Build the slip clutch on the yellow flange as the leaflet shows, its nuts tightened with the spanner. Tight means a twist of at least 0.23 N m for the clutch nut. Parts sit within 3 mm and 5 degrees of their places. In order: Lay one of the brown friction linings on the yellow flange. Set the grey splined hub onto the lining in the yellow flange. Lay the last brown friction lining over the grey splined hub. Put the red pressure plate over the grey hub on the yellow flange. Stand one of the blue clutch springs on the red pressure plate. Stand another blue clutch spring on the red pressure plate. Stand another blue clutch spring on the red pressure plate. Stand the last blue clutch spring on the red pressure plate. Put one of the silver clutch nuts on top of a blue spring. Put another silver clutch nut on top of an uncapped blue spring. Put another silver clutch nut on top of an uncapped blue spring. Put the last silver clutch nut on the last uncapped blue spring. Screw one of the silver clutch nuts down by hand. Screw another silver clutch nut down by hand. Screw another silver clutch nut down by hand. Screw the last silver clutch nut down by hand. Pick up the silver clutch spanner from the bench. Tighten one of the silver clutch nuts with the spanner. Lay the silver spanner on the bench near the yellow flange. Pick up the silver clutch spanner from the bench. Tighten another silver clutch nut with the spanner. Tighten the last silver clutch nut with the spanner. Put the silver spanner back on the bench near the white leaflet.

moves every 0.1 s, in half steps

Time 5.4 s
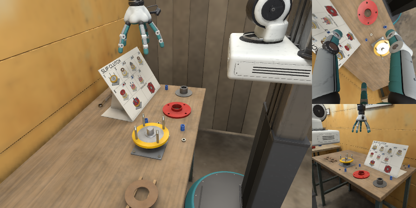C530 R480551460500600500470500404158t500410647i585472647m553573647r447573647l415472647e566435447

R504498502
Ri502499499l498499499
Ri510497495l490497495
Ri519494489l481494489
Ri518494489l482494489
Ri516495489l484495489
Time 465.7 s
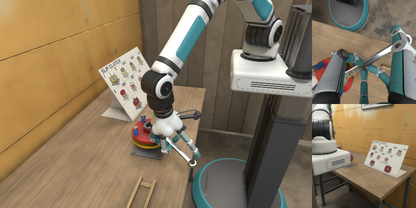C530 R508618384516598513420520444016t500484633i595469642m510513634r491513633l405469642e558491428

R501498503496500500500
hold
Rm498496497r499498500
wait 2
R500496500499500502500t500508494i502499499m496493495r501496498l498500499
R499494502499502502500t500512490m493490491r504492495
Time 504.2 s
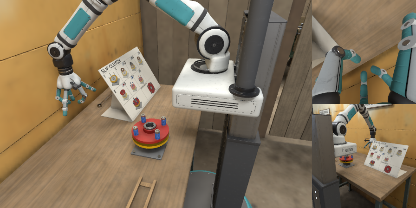C530 R398613453500600501404500528034t500475633i613463629m515520633r485520633l387463629e481491450

R496474441
R497480455
R499486472
hold
hold
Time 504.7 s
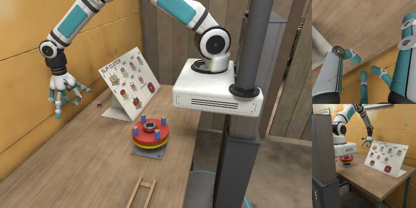C530 R397609444500600500404500528034t500475633i613463629m515520633r485520633l387463629e482489445

hold
hold
hold
hold
hold
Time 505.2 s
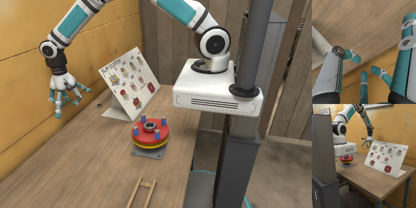C530 R397610444500600500404500528034t500475633i613463629m515520633r485520633l387463629e482489445

hold
hold
hold
hold
hold
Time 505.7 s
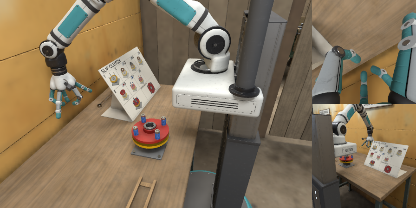C530 R397610444500600500404500528034t500475633i613463629m515520633r485520633l387463629e482489445

done
